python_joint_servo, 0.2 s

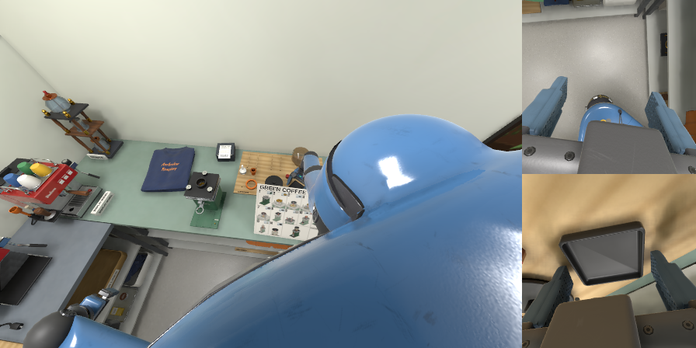R joints 52 37 24 10 -80 25, 380 -539 829, -6 35 -93, -99 -17 0, 94. L joints 30 -11 129 0 -98 0, 376 387 1032, 29 18 -94, 50 -86 -1, 94. Torso joints 826. Base. Head -38 55. Camera 87 -45 1741, 45 -35 -82, -62 -79 0
right.servo_j([0.908, 0.651, 0.415, 0.173, -1.394, 0.434])
right.gripper.move(0.094)
left.servo_j([0.519, -0.192, 2.246, -0.008, -1.706, 0.003])
left.gripper.move(0.094)
torso.move(0.826)
base.move(0.000, 0.000, 0.000)
head.move(-0.663, 0.960)

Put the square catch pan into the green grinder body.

right.servo_j([0.908, 0.660, 0.396, 0.173, -1.385, 0.432])
right.gripper.move(0.071)
left.servo_j([0.518, -0.192, 2.246, -0.009, -1.706, 0.004])
